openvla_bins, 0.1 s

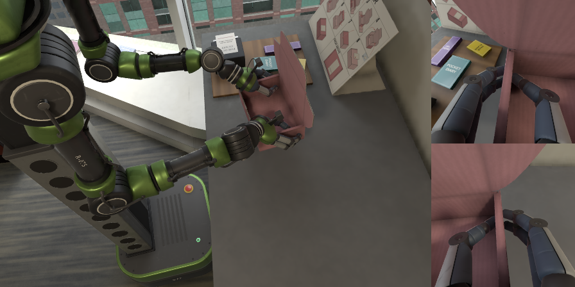R 240 -23 1029, 87 15 46, 18 79 -59, 4, tips 0 -16 143, 12 6 146, -12 6 146. L 194 -209 1161, 81 -1 59, 33 84 -44, 4, tips 0 20 144, 12 -1 146, -12 -1 146. Base. Camera 1789, -11 -53 -84

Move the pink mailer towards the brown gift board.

128 128 128 128 128 128 0 128 128 128 128 128 128 128 128 128 128 128 128 128 128 128 0 128 128 128 128 128 128 128 128 128 128 128 128
